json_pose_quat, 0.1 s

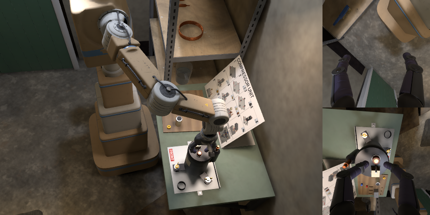R 295 -613 1054, -4 0 -100, -99 11 3, 35, tips 0 -26 146, 0 26 146. L 40 355 727, 7 6 -100, -69 -72 -9, 126, tips 0 74 146, 0 -73 147. Base. Camera -41 -1059 2181, 17 52 -84, 97 -25 4
{"right": {"position": [0.295, -0.613, 1.054], "rotation": [0.013, 0.666, -0.746, -0.012], "gripper": 0.035, "thumb": [0.000, -0.026, 0.146], "index": [0.000, 0.026, 0.146]}, "left": {"position": [0.040, 0.355, 0.727], "rotation": [0.041, -0.928, 0.370, -0.020], "gripper": 0.126, "thumb": [0.000, 0.074, 0.146], "index": [0.000, -0.073, 0.147]}, "base": [0.000, 0.000, 0.000]}

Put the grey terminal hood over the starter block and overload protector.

{"right": {"position": [0.298, -0.609, 1.058], "rotation": [0.011, 0.657, -0.753, -0.011], "gripper": 0.039, "thumb": [0.000, -0.029, 0.146], "index": [0.000, 0.029, 0.146]}, "left": {"thumb": [0.000, 0.075, 0.146], "index": [0.000, -0.074, 0.147]}}
